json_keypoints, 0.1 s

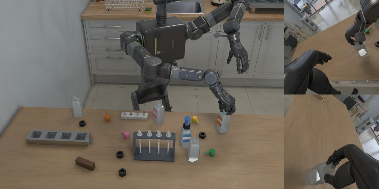R 572 146 1024, -1 0 -100, 78 63 0, 20, tips 15 27 124, 24 62 126, 6 61 125, -10 40 58, -21 40 53. L 408 278 1186, 0 0 -100, -100 0 0, 96, tips 15 12 123, 21 -106 124, 4 -106 125, -13 -107 122, -28 -104 102. Base. Camera 1599 -666 2014, -78 26 -57, 33 94 -2
{"right": {"points": [572.9, 145.3, 1143.7, 556.8, 133.2, 1023.7, 587.7, 158.2, 1023.6], "thumb": [15.2, 26.7, 124.3], "index": [24.3, 61.8, 125.8], "middle": [6.2, 61.0, 125.1], "ring": [-9.6, 40.5, 58.3], "little": [-21.4, 40.2, 53.1]}, "left": {"points": [408.3, 278.1, 1305.9, 350.1, 277.7, 1186.0, 466.1, 277.8, 1185.9], "thumb": [15.0, 12.0, 123.1], "index": [21.1, -105.6, 124.2], "middle": [4.0, -106.2, 125.3], "ring": [-12.6, -106.9, 121.5], "little": [-28.2, -104.4, 102.2]}, "base": [0.0, 0.0, 0.000]}

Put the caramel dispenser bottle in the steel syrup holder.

{"right": {"points": [562.0, 115.4, 1161.4, 552.5, 108.7, 1041.3, 572.8, 123.0, 1041.5], "thumb": [17.0, 42.8, 119.9], "index": [22.9, 53.0, 123.0], "middle": [5.9, 55.3, 122.9], "ring": [-9.6, 41.5, 56.3], "little": [-21.4, 41.2, 51.1]}, "left": {"points": [407.9, 277.6, 1306.2, 349.7, 277.3, 1186.2, 465.7, 277.4, 1186.1]}, "base": [-0.3, -0.1, 0.000]}
